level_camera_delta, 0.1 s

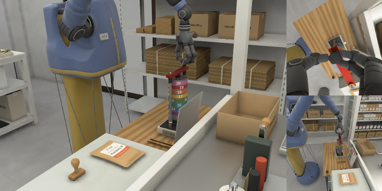R 208 421 1571, 0 100 -1, 45 0 -89, 27, tips 0 -26 159, 15 25 161, -15 23 161. Base. Camera 1556, -1 36 93, 100 4 0

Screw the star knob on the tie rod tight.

R500500501500503500496t500502498i500495498m500497498
